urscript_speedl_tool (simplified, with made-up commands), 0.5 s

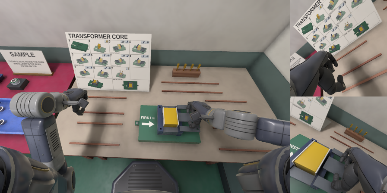R 194 511 238, -23 97 -1, 3 2 100, 23, tips 18 20 108, 17 72 108, 7 45 63, -10 43 56, -22 42 51. L -270 478 277, -1 100 0, 0 0 -100, 16, tips 17 -25 106, 17 -69 107, 6 -43 74, -10 -40 66, -21 -39 60. Base. Head 0 55. Camera 591, 0 82 57, 100 0 0

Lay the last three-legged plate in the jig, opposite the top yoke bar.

right: speedl(in_tool([0.007, -0.001, 0.008, 0.00, -0.03, -0.05]), a=5)
right: rq_move(233)
right: set_thumb([0.000, 0.000, 0.000])
right: set_index([0.000, 0.000, 0.000])
right: set_middle([0.000, 0.000, 0.000])
right: set_ring([0.000, 0.000, 0.000])
right: set_little([0.000, 0.000, 0.000])
left: speedl(in_tool([0.000, 0.000, 0.000, 0.00, 0.00, 0.00]), a=5)
left: rq_move(212)
left: set_thumb([0.000, 0.000, 0.000])
left: set_index([0.000, 0.000, 0.000])
left: set_middle([0.000, 0.000, 0.000])
left: set_ring([0.000, 0.000, 0.000])
left: set_little([0.000, 0.000, 0.000])
set_base([0.000, 0.000, 0.000])
set_head([0.00, 0.00])
